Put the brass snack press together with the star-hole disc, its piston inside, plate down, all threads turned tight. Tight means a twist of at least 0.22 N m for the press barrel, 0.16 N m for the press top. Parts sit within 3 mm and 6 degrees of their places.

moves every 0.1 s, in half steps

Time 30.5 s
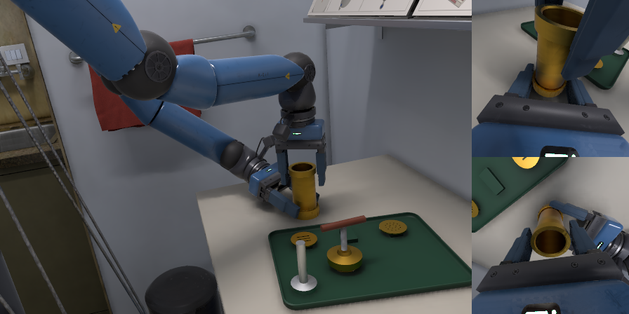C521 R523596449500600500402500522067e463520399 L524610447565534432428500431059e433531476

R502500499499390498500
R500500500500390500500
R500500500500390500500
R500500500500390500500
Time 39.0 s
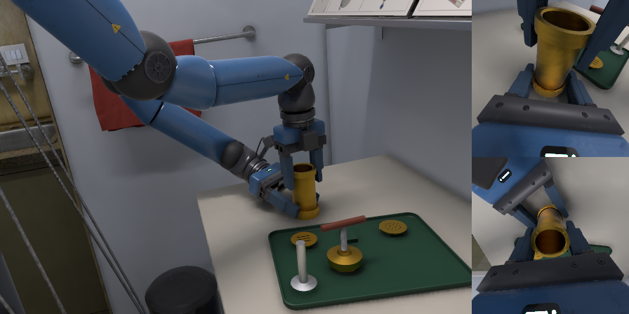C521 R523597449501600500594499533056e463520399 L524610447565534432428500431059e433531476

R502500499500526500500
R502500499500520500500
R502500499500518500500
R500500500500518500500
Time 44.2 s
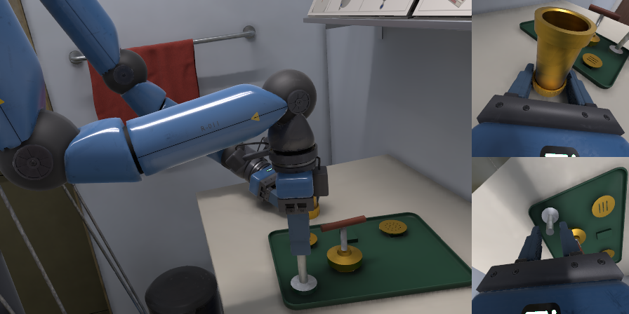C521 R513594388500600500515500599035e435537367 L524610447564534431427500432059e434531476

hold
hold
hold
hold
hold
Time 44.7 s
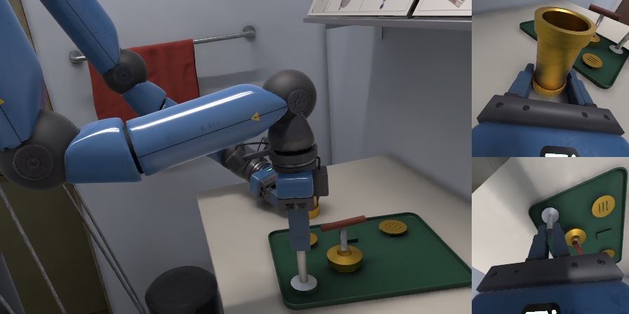C521 R513594388500600500515500599013e435537367 L524610447564534431427500432059e434531476

R499494498500500500494
R499470498500496500500
R498446504501490502500
R496434530501478502500
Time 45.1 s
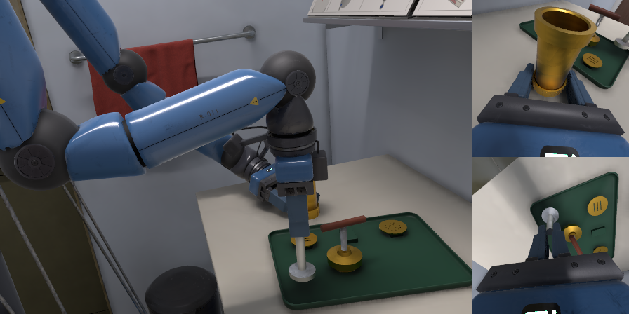C521 R512586389500600500510500600013e436537367 L524610447564534431427500432059e434531476

R490434556500464500500
R487442575502456499500
R485450586502452499500
R486456591500450497500
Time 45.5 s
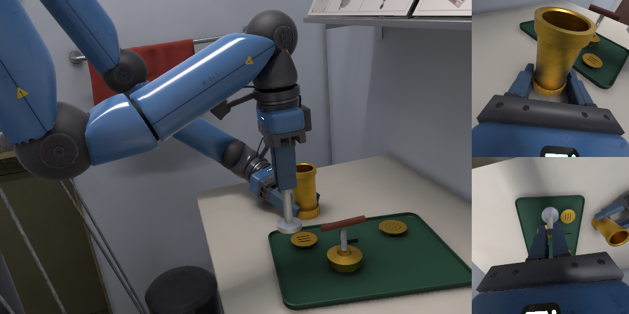C521 R510574406501600500476500597013e439536371 L524610447564534431427500432059e434531476

R488456591504450495500
R492460589504450495500
R501464588502450496500
R513474584500450500500
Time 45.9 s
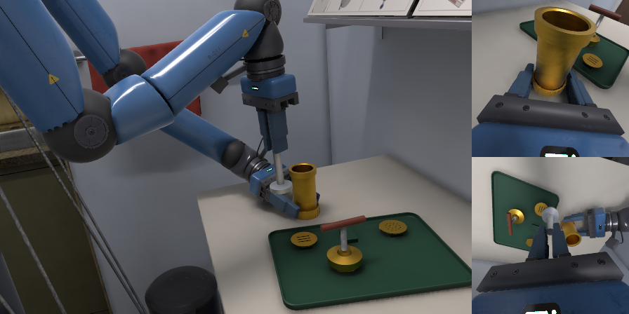C521 R509566425504600502441500581013e444534379 L524610447564534431427500432059e434531476

R525482580498450501500
R536490575498454504500
R543496568496456505500
R540498557497460502500
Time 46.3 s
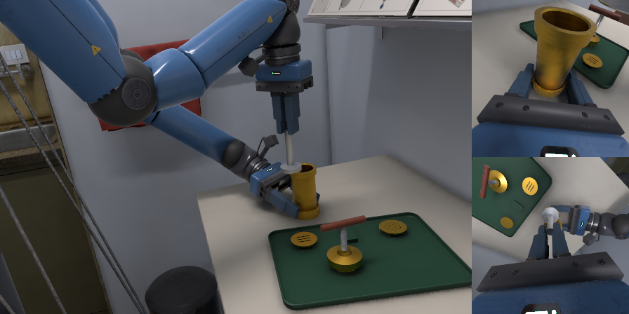C521 R518564441500600500416500555013e456527391 L524610447564534431427500432059e434531476

R536500548500466500500
R525504536500474500500
R517508525502482499500
R509506513
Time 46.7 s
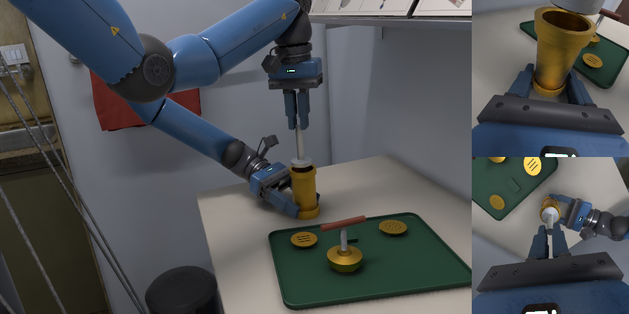C521 R523566449500600500408499539013e462521398 L524610447564534431427500432059e434531476

R502500503500498500500
R499498498
hold
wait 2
R500502500
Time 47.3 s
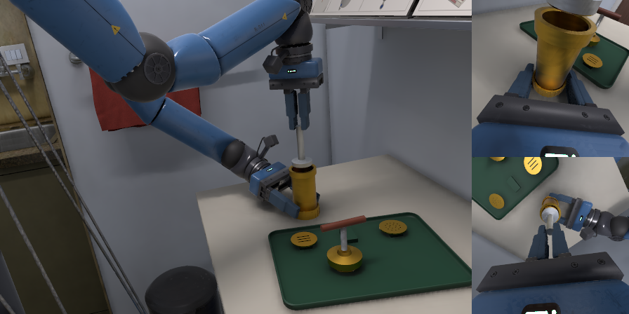C521 R523566449499600500408499539013e463520398 L524610447564534431427500432059e434531476

R500508500
R498514501
R497522500
R500536500
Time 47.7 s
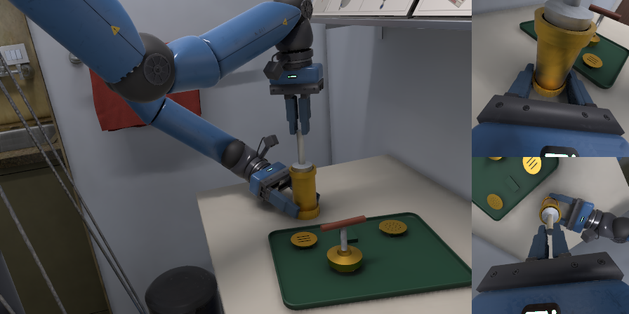C521 R523569449499600500408499539013e462521398 L524610447564534431427500432059e434531476

R500548500
R500546500
R500540500
R500540500
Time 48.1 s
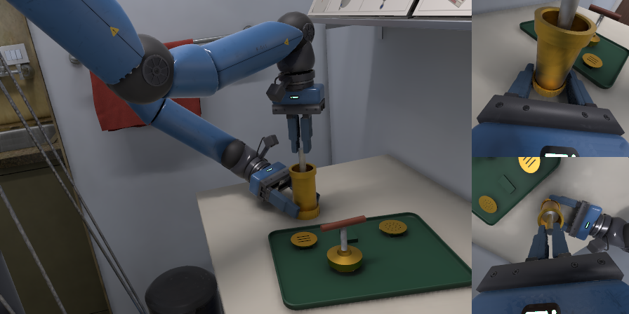C521 R523579449499600500408499539013e462521398 L524610447564534431427500432059e434531476

R499542498
R500534500
R500522500502500499517
hold
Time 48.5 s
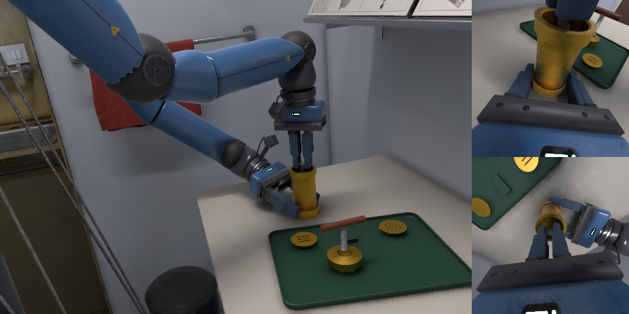C521 R523587449500600500408499539013e462521398 L524610447564534431427500432059e434531476

hold
hold
hold
hold
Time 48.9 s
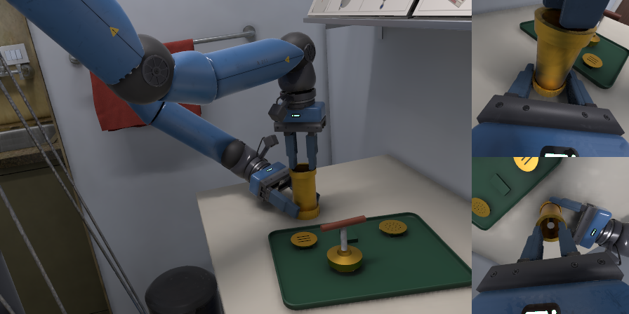C521 R523587449500600501408500539030e462521397 L524610447564534431427500432059e434531476

hold
hold
R504488478497512500507
R507478451497528500522
R510484424499540498500
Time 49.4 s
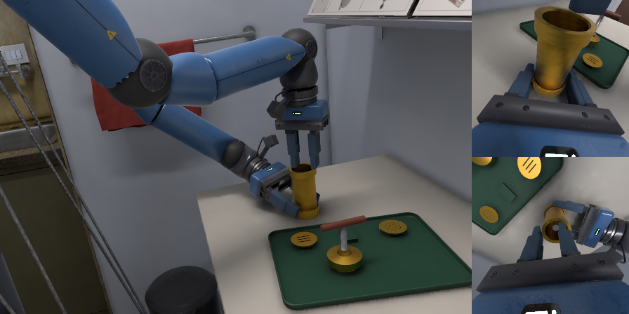C521 R524585444500600500412500548038e461523395 L524610447564534431427500432059e434531476

R515494404500550500534
R517498392500554500500
R517498392500554500513
R515498396500554500500
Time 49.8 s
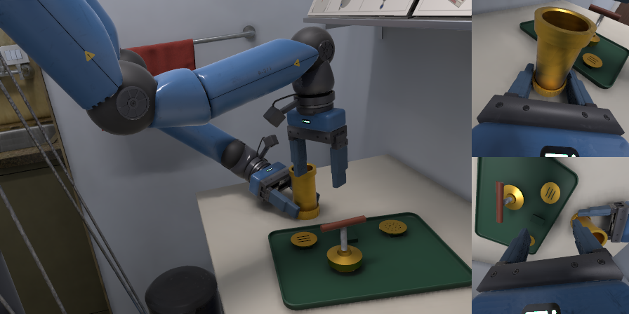C521 R528584421500600500438500578078e457528383 L524610447564534431427500432059e434531476

R514498402500550500500
R514498412499544498500
R511502426497538500500
R507514451498528501500
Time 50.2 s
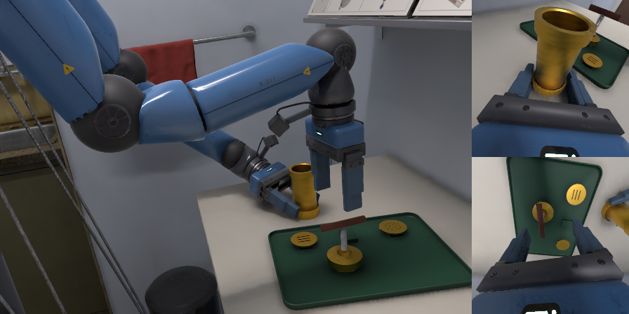C521 R531584402500600500468500595078e455531375 L524610447564534431427500432059e434531476

R504524475500516500500
R500518490500508500500
hold
hold
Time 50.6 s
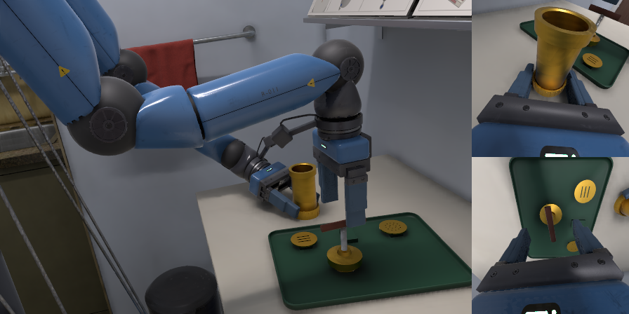C521 R531588398500600500476500597078e455531374 L524610447564534431427500432059e434531476

hold
hold
R500522500500498500500
R500548500500496500500
R500562500
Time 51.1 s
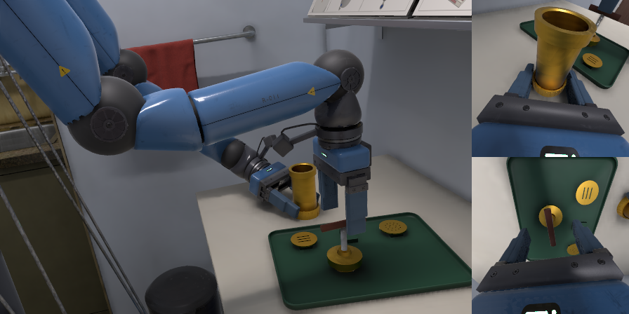C521 R531593399500600500475500597078e455531374 L524610447564534431427500432059e434531476

R503566500499496498500
R501560502
R500552500502498499500
R500540500502498499500
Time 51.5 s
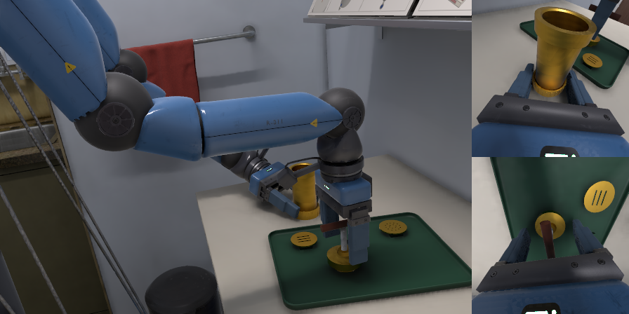C521 R532606399500600500473500596078e457530375 L524610447564534431427500432059e434531476

R500528500
R500514500
hold
hold
hold
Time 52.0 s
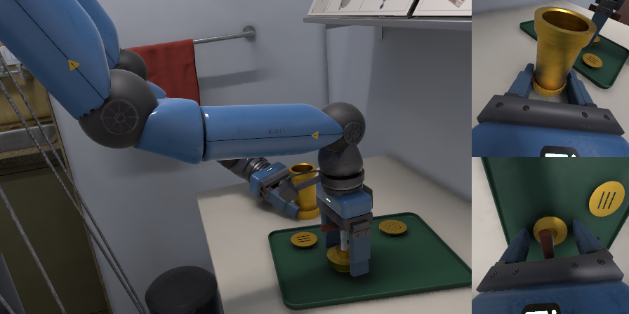C521 R532610399500600500472500596078e458529375 L524610447564534431427500432059e434531476

hold
R500500500500500500468
hold
hold
R497498500
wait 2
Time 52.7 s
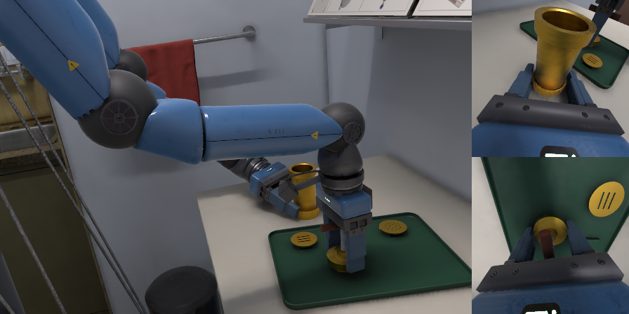C521 R532610399500600500472500596058e458530375 L524610447564534431427500432059e434531476

hold
hold
R500482500500492500500
R500452500500478500500
R500436507500464500500
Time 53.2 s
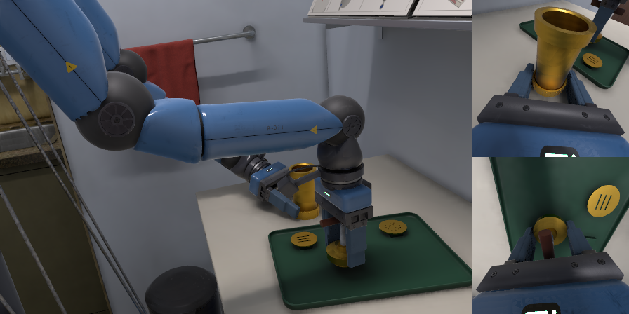C521 R532606399500600500465500594058e457530375 L524610447564534431427500432059e434531476

R496442515500452500500
R494456523500446500500
R495470528501446502500
R495478531501444502500
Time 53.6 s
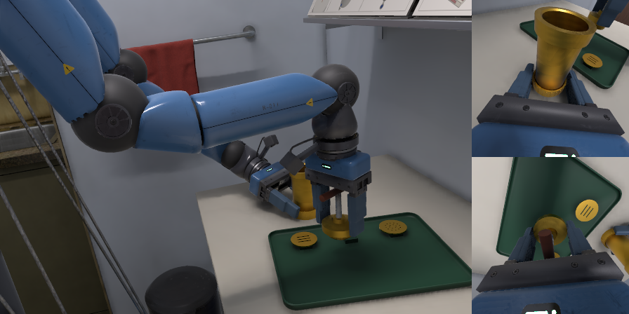C521 R531596403500600500432500573058e456530376 L524610447564534431427500432059e434531476

R495478531500444500500
R495478531499444498500
R494478529500444500500
R494478529500446500500
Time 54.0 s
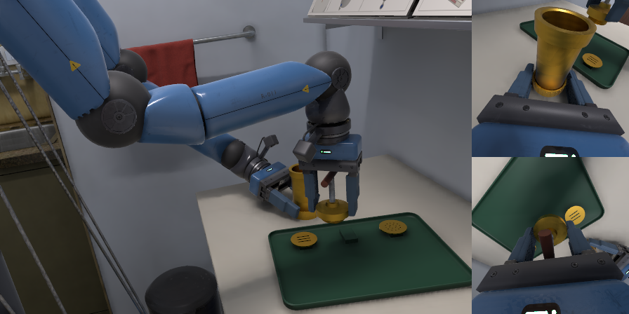C521 R530592410500600500407500538058e456530378 L524610447564534431427500432059e434531476

R495478531500446500500
R493480532500444500500
R493480532500444500500
R494478529500444500500
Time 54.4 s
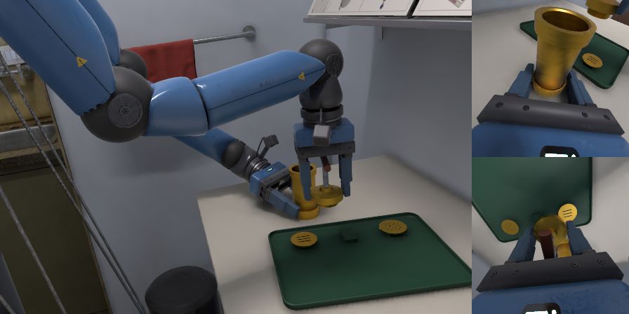C521 R529588417500600500400500496058e457529381 L524610447564534431427500432059e434531476

R494478529500444500500
R494478529500444500500
R492478530500444500500
R492480530501446502500
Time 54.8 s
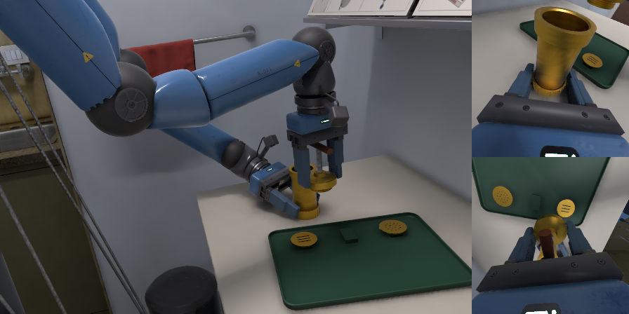C521 R527584424500600499411500454058e458528384 L524610447564534431427500432059e434531476

R495482531501446502500
R495484531500444500500
R494488529500444500500
R492494530500444500500
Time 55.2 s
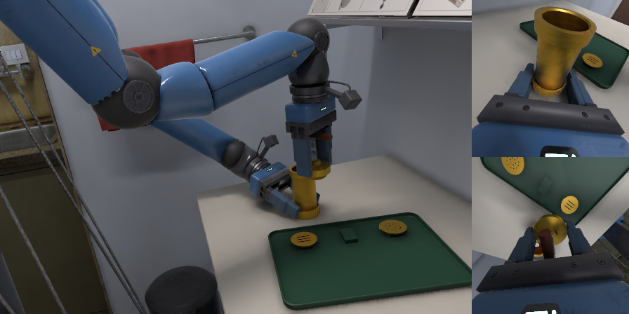C521 R526581430500600500438499422058e459526388 L524610447564534431427500432059e434531476

R492496530502444499500
R493496532502446499500
R495498531500446500500
R494498529500444500500
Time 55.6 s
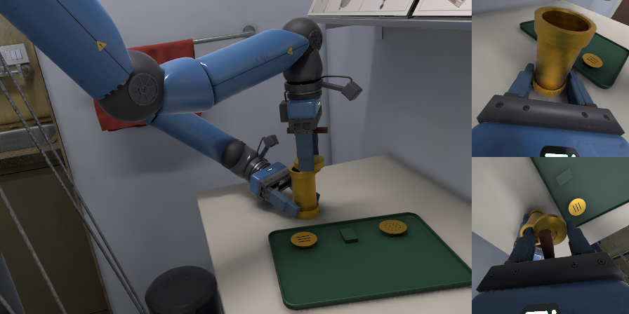C521 R525581437500600500475500403058e460525391 L524610447564534431427500432059e434531476

R492498530500444500500
R494496529500446500500
R494496529500446500500
R494498526502450499500
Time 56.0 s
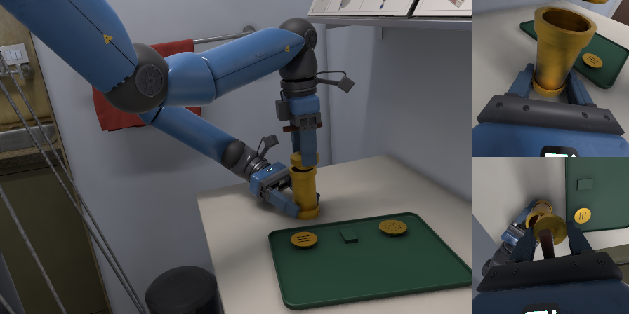C521 R523581444500600499518499402058e461523395 L524610447564534431427500432059e434531476

R494498523502458499500
R495500518500466500500
R498504514500472500500
R497506507500482500500
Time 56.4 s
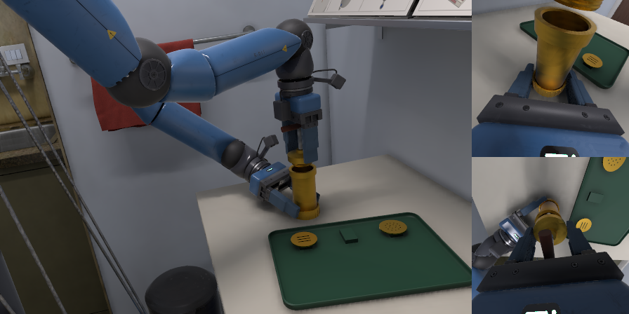C521 R523582448500600500544500410058e461522397 L524610447564534431427500432059e434531476

hold
hold
R500498500500500500500
hold
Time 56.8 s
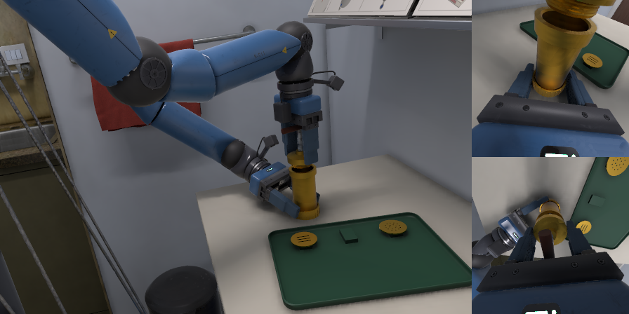C521 R523582449500600500547500412058e461522397 L524610447564534431427500432059e434531476

hold
R500500500
R500504500
R500508500501500502500
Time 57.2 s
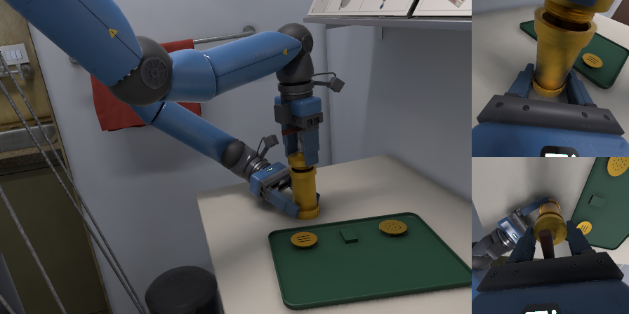C521 R523584449500600500547500412058e461521397 L524610447564534431427500432059e434531476

R500508500
R499508498
R497506500
R498504501
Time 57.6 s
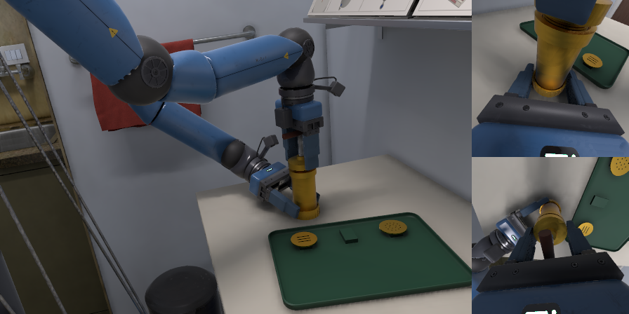C521 R523585449499600500547500412058e462521397 L524610447564534431427500432059e434531476

R500504500
hold
hold
R499504498500548500500
R499502498500594500500
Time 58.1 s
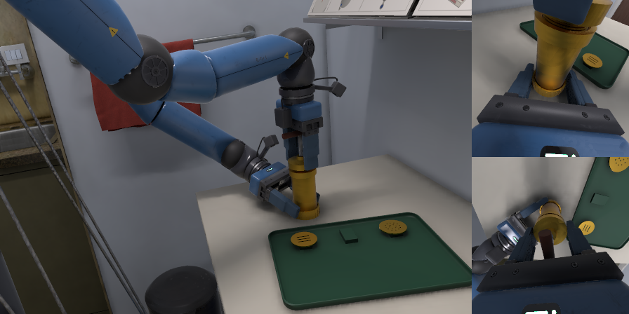C521 R523585449499600500534500406058e462521397 L524610447564534431427500432059e434531476

R499502498500608500500
R499500498500610500500
R499500498500612500500
R499500498500610500500
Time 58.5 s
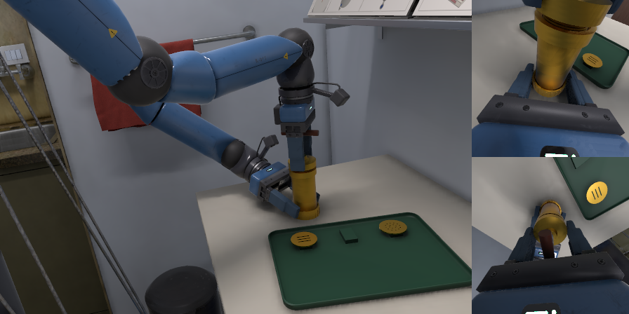C521 R523585449500600501453501412058e461522397 L524610447564534431427500432059e434531476

R499500498498610501500
R499500498498610501500
R499500498498610501500
R499500498498610501500
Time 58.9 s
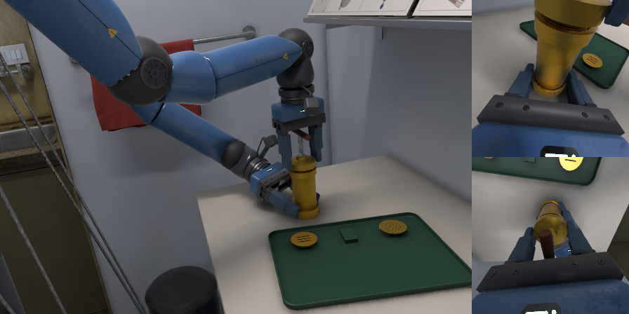C521 R523585449500600501403500475058e461522397 L524610447564534431427500432059e434531476

R499500498498610501500
R499500498500610503500
R499500498501610502500
R496500498501610502500
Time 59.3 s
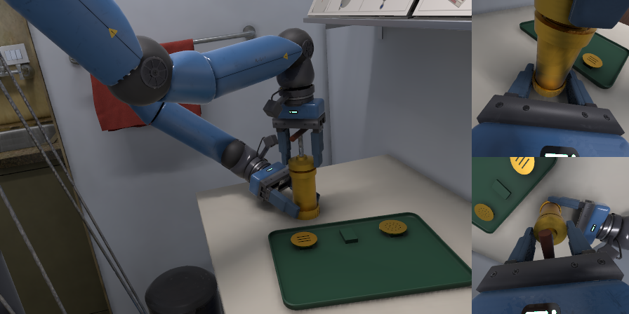C521 R523585449500600500417500555058e461521397 L524610447564534431427501432059e434531476

R497500500500610503500
R497500500500610503500
R497500500501610502500
R497500500501610502500
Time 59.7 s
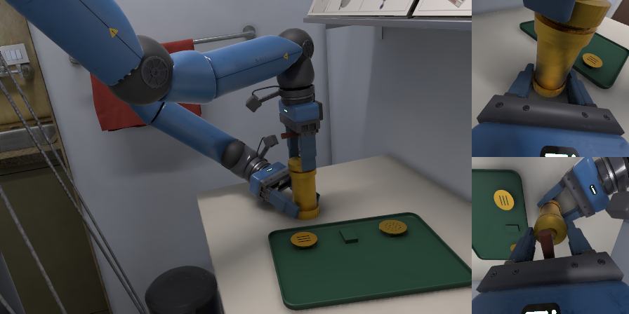C521 R523586449500600500485500599058e462521397 L524610447564534431427501432059e434531476

R497500500501610502500
R497500500500610500500
R497500500500610500500
R497500500500610500500
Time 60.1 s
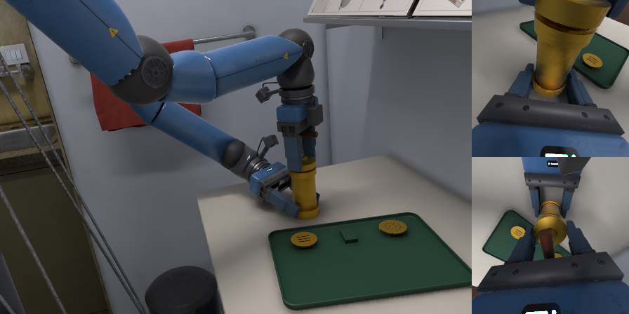C521 R523586449500600500564500577058e462521397 L524610447564534431427501432059e434531476

R497500500500610500500
R497500500500610500500
R497500500500610500500
R498500501500610500500
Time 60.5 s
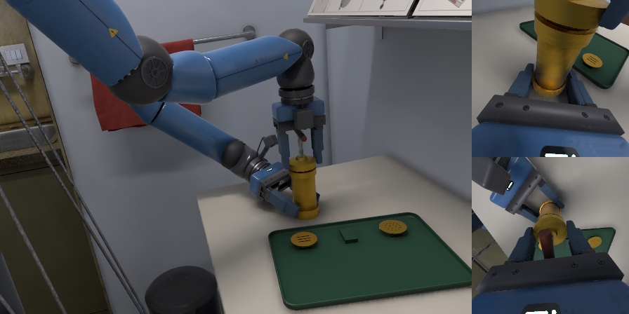C521 R523586449500600500600500504058e462521397 L524610447564534431427501432059e434531476

R498500501500610500500
R498502501500602500529
R500502500500564500500
R500502500500522500500
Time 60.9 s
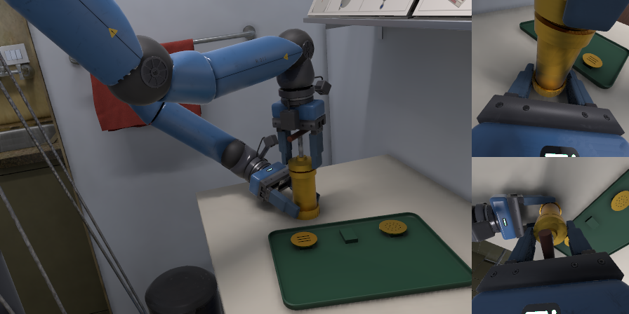C521 R523586449500600500580500440058e462521397 L524610447564534431427500432059e434531476

hold
R500500500
hold
hold
hold
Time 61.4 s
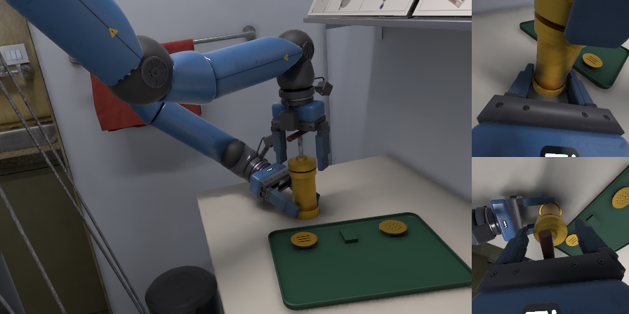C521 R523586449500600500579500439087e462521397 L524610447564534431427500432059e434531476

R498498501500454500500
R498498501500408500500
R499498498500392500500
R499500498500390500500
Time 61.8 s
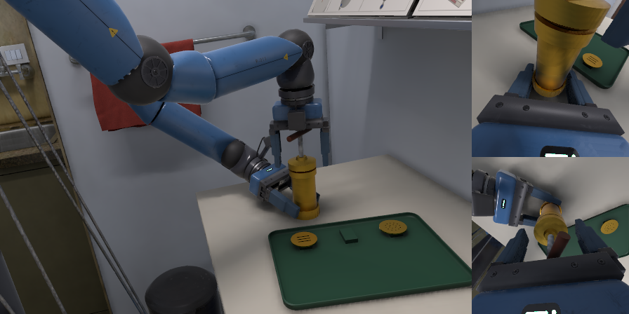C521 R523586449500600500599500489087e462521397 L524610447564534431427500432059e434531476

R500500500500390500500
R500500500500390500500
R500498500502390499500
R499500498500390500500
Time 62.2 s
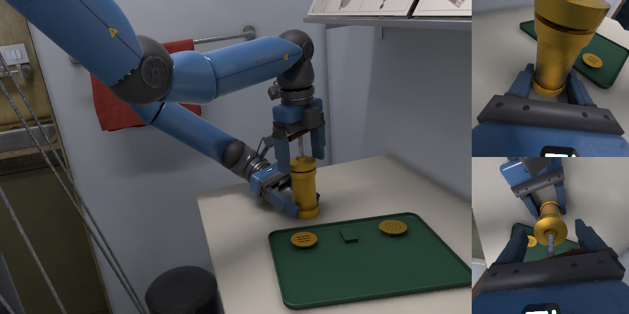C521 R523586449500600500575500566087e461521397 L524610447564534431427500432059e434531476

R499500498500390500500
R498498501500390500500
R498498501500390500500
R500498500500390500500
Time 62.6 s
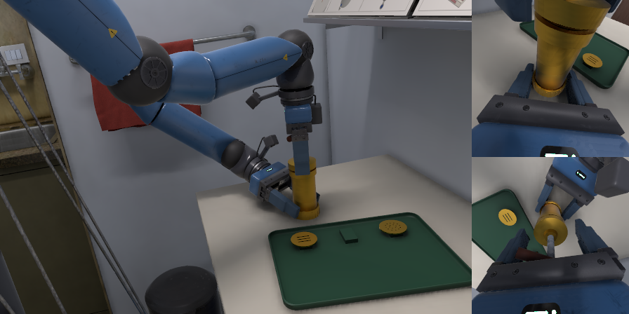C521 R523586449500600500501500600087e461521397 L524610447564534431427500432059e434531476

R500500500500390500500
R500500500500390500500
R500498500500390500500
R499498498500390500500
